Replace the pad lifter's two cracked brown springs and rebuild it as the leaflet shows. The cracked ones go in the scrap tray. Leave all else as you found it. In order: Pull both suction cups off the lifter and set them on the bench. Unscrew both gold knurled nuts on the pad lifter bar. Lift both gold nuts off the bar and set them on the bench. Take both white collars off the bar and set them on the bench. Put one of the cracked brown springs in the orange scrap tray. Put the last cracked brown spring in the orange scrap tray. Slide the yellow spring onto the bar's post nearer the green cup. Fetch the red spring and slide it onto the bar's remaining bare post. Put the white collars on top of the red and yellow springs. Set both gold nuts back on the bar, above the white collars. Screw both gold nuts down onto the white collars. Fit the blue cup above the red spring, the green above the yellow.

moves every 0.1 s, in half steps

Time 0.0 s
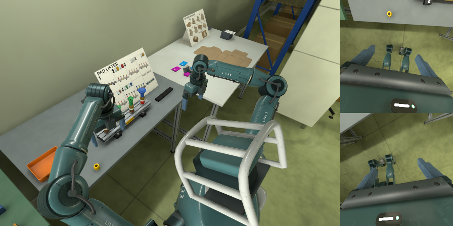C546 R537657425500600501570500571110e610613406 L451655368500600500570500571110e450613294

hold
B503499501
B511496504
B522491508
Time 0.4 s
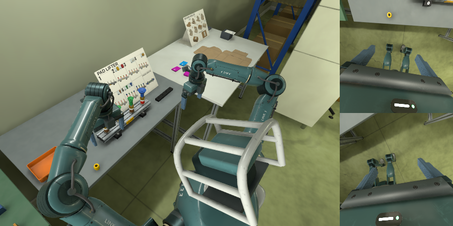C546 R535657427500600501570500572110e609613408 L450655369500600501570500572110e449613295

B533487511
B542483514
B550481517
B556479520
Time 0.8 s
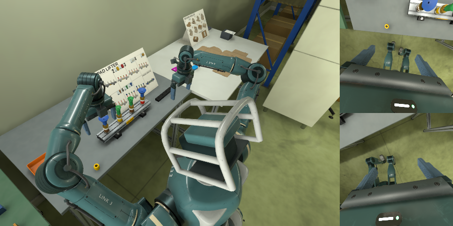C546 R521657445500600501567500575110e597613427 L438655384500600500566500575110e442613307

B559477521
B561476522
B561477521
B558478520
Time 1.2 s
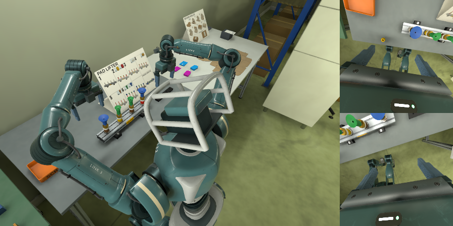C546 R500657469500600500562500579110e577613455 L421656402500600500561500579110e430613326

B554480519
B548482517
B539485514
B529488510
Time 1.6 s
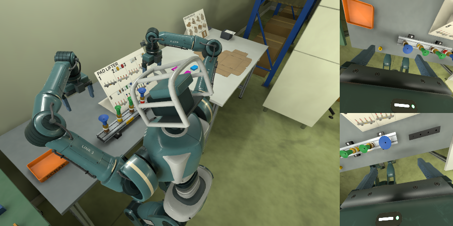C546 R483657485500600500558500582110e559613477 L408656414500600500557500582110e420613340

B519492507
hold
hold
hold
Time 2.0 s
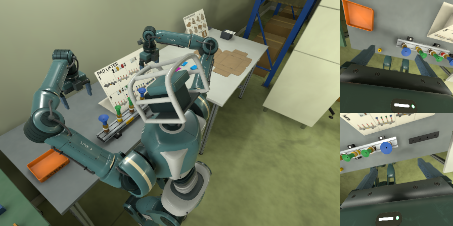C546 R481657487500600500557500582110e555613482 L406655416500600500557500582110e417613343

hold
hold
hold
hold
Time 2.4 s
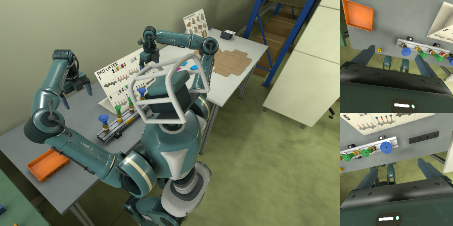C546 R481657487500600501557500582110e556613482 L406655416500600500557500582110e417613343

R480508483500508500460 L521516507500510500460
R461518464500516500460 L544536515500520500460
R445534449500520500460e449494502 L556560517500528500464
R440550444500524500460e438512521 L560578517500532500500
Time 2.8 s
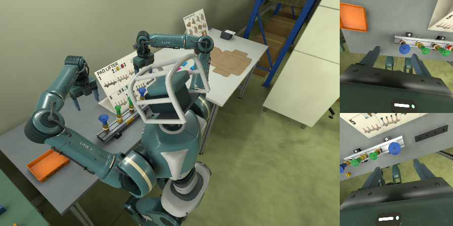C546 R472662479500600501566499575084e549611481 L415665419499600500569500572081e416615344

R437560446500526500463e433524526 L560586519500534500500
R437564446500526502500e429528526 L554582516500532498500
R441564448500526502500e430532522 L539568510500524498500
R448560454500522502500e435530516 L523548508500518500500
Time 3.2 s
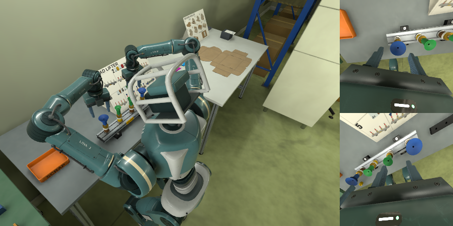C546 R459676468500600501580499561051e534616486 L425681422500600500583500556068e414619348

R463552466500518502500e450528513 L512526504
R477540478500514500500e467518507
R487522490e484508502
R497508495
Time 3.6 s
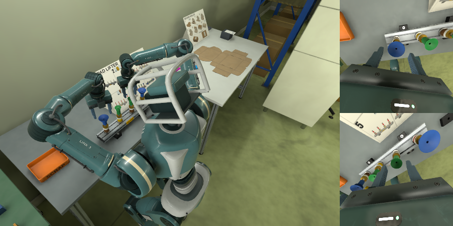C546 R454683464500600501584499554051e525620487 L426683422499600500584501554068e413620349

hold
hold
R500518500 L498520500
R502538498 L498540502
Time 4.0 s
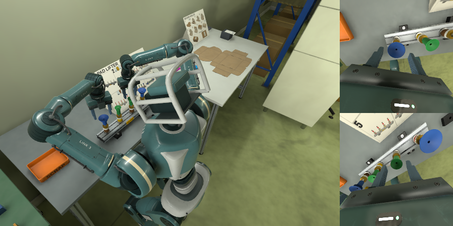C546 R454685463500600501584500554051e525620488 L426684422499600500584500554068e413621349

R502542500 L500544502
R500534500 L502536500
R500520500 L500520498
hold
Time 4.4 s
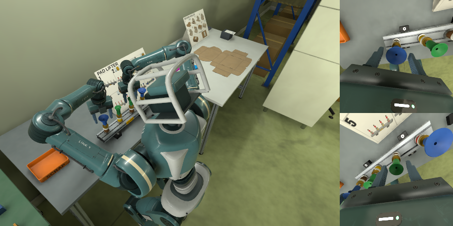C546 R455692464500600501584499554051e524622489 L426692423499600500584501554068e411624350

L500500500
R502498500500500502460 L500500500500500500460e504494501
R500498500500500502460 L500500500500500500460
R500500500500500500460 L500500500500500500460
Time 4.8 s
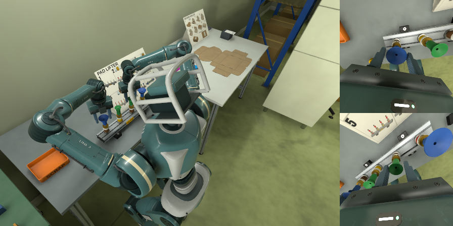C546 R455692464499600501584500554036e525622489 L426692422499600500584501554053e412623350

R498500498500500500460 L500500500500500500460
R502500500 L500500500500500500460
L500500500500500500490
L500500500500500500490
L500500500500500500490
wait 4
R500484500 L498484500
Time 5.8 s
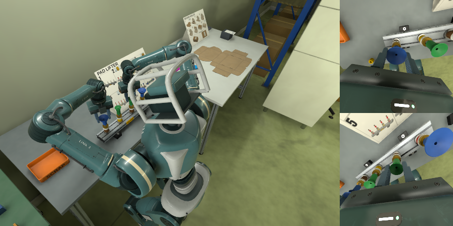C546 R455692463499600501584500554032e524622489 L426692423500600500584500554047e412623350

R500468502 L498466500
R500454502 L500452500
R504458503 L499460496
R523466508500494498500 L490470474500494500500
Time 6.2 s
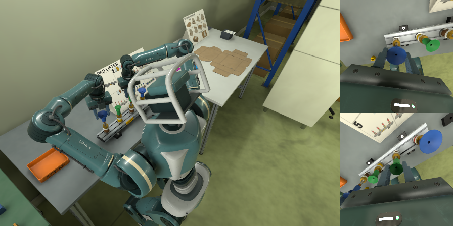C546 R455684464499600501584500554032e526620487 L426684422500600500584500554047e413621349

R546476515500488498500 L482484449500486500500e496488447
R565502522500484500500 L474516431500480500500e490498432
R576530530500482500500 L471548423500478500500e483516429
R578552530498482500500 L471572425498476500500e480528432
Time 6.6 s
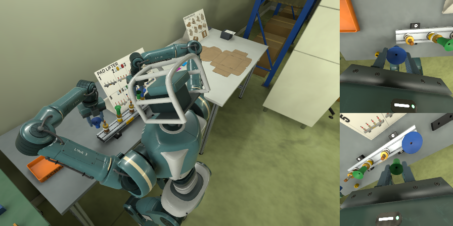C546 R468684469499600501578500563032e540623492 L420687409499600501576500565047e410621335

R575558528500482498500 L474580431498476500500e481530442
R571564527500480498500 L477588440500478500500e483534453
R565570524500480500500 L482590449500480500500e483534465
R557578521500482500500 L487590464500480500500e484534483
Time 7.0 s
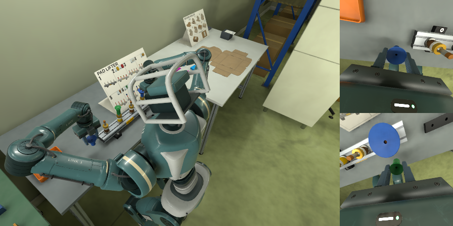C546 R483698474499600500568500574032e556636496 L415706395500600500564500577047e406628324

R550582518500482498500 L491582478500482500500e481540493
R535580511500484498500 L495564491500490500500e480546499
R519572507500486500500 L498544498500496500500
R510558503 L500530500
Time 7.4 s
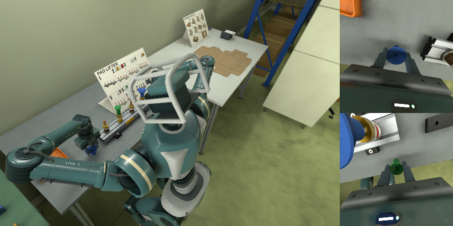C546 R491715477500600500558500581032e562646498 L414720392500600500557500582047e403636324

R504542501 L502520500
R500528500 L500510500
R500520500
hold
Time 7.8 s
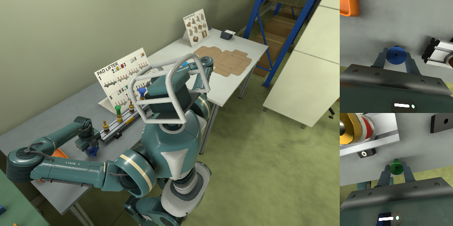C546 R492722477500600500557500582032e561648498 L414723393499600500557500582047e402637325

R500504500500498500500
hold
R500504500500500500500
L500504500
hold
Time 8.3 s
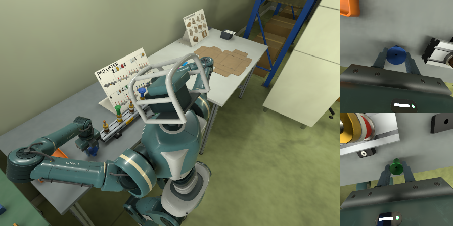C546 R492722477499600501557500582032e562648498 L414723393499600500557500582047e402638325

R500504500500500500520 L500504500500500500521
hold
hold
hold
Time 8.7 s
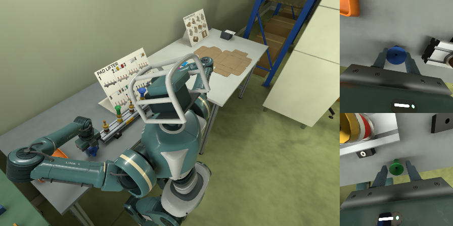C546 R492723477499600501557500582052e562648498 L414723393499600500557500582048e402638325

hold
hold
hold
hold
R498496502 L500496500
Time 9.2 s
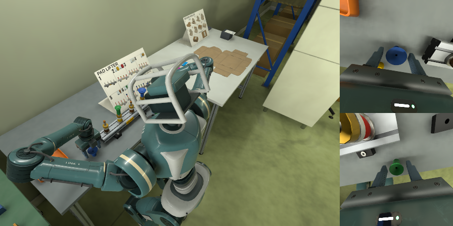C546 R492723477499600501557500582052e562648498 L414723393499600500557500582068e402638325

R500474502 L498472500
R500450502500508500492 L498444502500502500476
R500438500500544500500 L499424506500510500500
R498436500498582500500 L504414513500516500500
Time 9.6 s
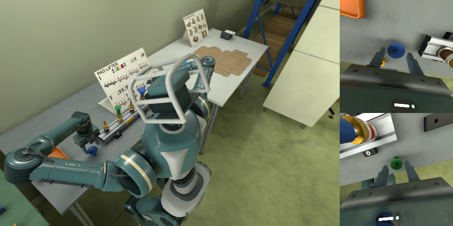C546 R492715478499600501562500578045e564646497 L414715393499600500558500581059e404634322

R496438499498600500500 L511414524500520500500e517462511
R496438497500606498500 L516418539500522500500
R494440497500604498500e495472493 L520430554500522500500
R488440496500606500500e493472493 L526442567498522500500
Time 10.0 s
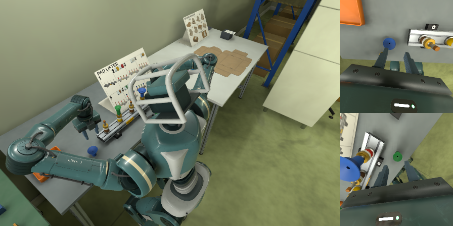C546 R491700477500600501600500506044e563640496 L417695401500600501571500570044e407627327

R486442496500604500500 L531460576498522500500
R483440493500604500500 L532476580500522500500
R477442490500606500500 L531498578502520500500e512496579
R473446490500604500500 L525518564502516500500e512504569
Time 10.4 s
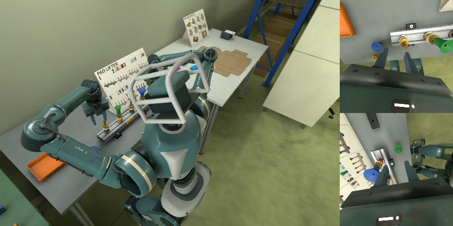C546 R487687476500600501575501433044e560630493 L424689418499600500582500558044e410624345

R466452487500604502500 L514544539500510500500e501516545
R458458483500604502500 L504564513e490526523
R450468480500606500500 L500566500e488526510
R446480480500606500500 L500556498502500500460e491520507
